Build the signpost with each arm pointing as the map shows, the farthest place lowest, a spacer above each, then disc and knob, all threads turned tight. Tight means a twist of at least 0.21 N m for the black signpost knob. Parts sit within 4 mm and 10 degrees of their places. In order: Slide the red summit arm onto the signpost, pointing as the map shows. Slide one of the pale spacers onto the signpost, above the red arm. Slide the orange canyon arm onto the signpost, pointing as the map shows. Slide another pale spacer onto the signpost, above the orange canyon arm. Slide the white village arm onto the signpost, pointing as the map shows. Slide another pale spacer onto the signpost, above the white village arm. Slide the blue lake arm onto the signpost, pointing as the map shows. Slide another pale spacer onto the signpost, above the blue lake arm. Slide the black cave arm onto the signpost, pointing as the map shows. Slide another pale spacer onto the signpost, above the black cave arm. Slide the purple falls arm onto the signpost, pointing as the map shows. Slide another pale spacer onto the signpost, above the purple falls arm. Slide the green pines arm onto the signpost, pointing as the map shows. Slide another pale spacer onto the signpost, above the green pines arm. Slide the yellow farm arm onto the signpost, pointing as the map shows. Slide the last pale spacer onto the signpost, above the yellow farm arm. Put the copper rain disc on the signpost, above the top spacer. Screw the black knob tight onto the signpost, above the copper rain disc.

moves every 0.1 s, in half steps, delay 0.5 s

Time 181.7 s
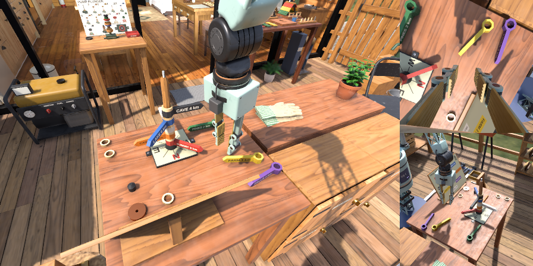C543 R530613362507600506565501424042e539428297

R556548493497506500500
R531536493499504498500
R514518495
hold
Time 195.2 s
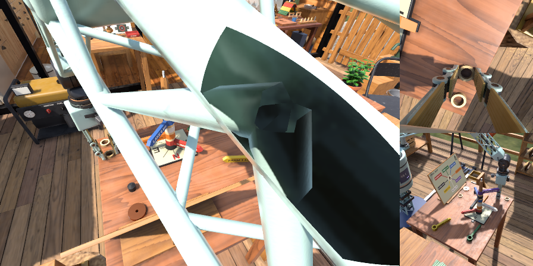C543 R412644381500600500423500437039e471487309

R536382514500530500500
R546380517500532500500
R557382519500532500500
R563384520502532499500
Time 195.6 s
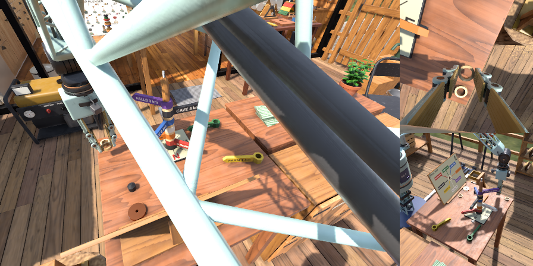C543 R413631382499600501420500440039e473480306

R568388521502532499500
R573390520502532499500
R575392520502532499500
R577394519500532497500
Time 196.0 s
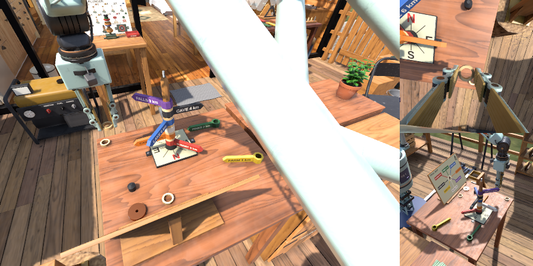C543 R421606385498600503408499460039e482463302

R581396519499532496500
R585400516499532496500
R588408514498532497500
R591418512496534498500
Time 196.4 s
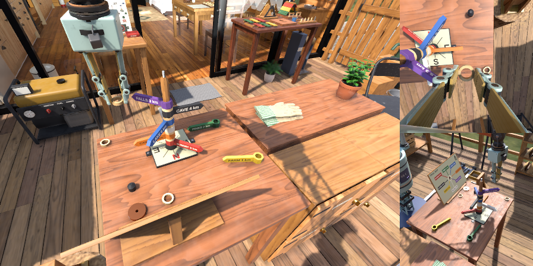C543 R436581389497600506401498483039e495446296

R586446511493534497500
R575474509492530499500
R552506505492522499500
R533516501492514499500
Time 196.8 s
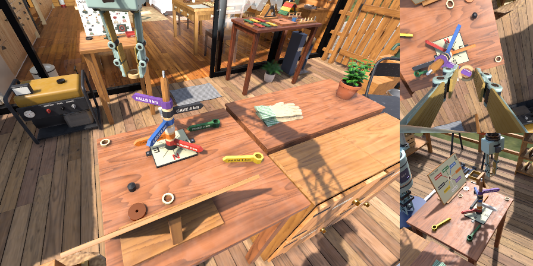C543 R457556392500600507401499510039e511431290

R514516502494508499500
hold
hold
hold
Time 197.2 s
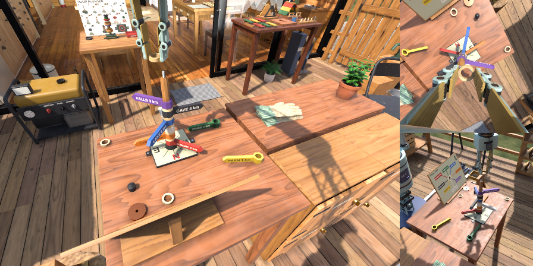C543 R473549394500600502405499532039e520427290

R500518500
R500540500
R500554500498500501500
R502550499
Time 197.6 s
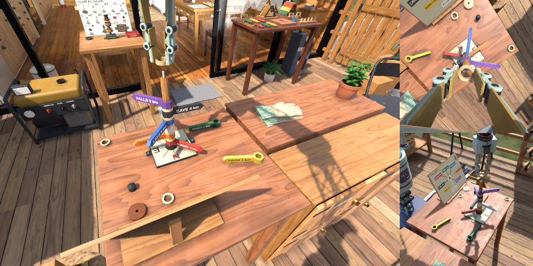C543 R474551394500600499406500535039e521429292

R500542500
R500536500
R500534500
R500536500
